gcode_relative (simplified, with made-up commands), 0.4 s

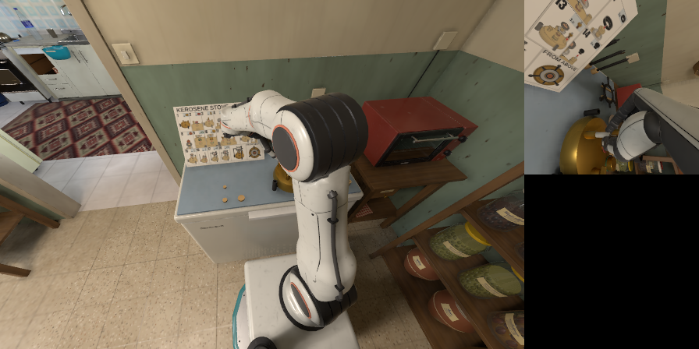R 583 -18 154, -30 -44 -84, 77 -64 6, 0, tips 21 49 176, 23 77 178, 9 64 90, -14 61 80, -31 59 72. Base. Head -8 50. Camera 18 146 708, 64 -9 -77, -14 -99 0

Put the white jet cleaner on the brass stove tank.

G91 G1 X-0.1 Y-0.2 Z-9.8
